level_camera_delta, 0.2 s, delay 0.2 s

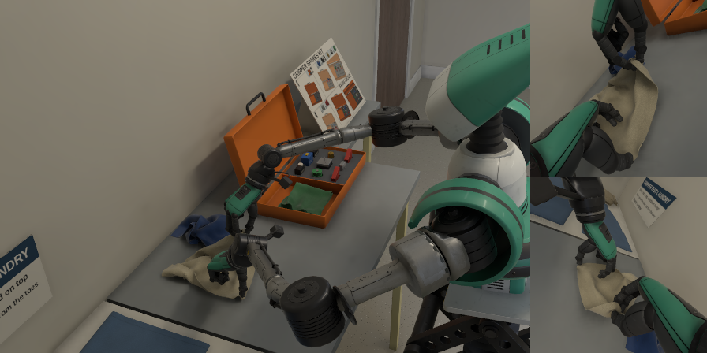R -116 953 1302, 1 100 0, -84 0 -54, 0, tips 16 42 122, 23 57 125, 6 57 124, -10 43 56, -22 41 51. L -147 1013 1167, -1 100 2, 67 2 -74, 56, tips 15 -11 124, 24 -82 125, 7 -82 126, -10 -40 66, -21 -39 59. Base. Camera 1838, -3 51 86, 100 6 0

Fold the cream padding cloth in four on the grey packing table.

R500500500500500500499t501510497i499494498m499494497r500499500l501500501 L500507501500500500499t500499500i500500500m500500500r500500500l500500500 B500500500
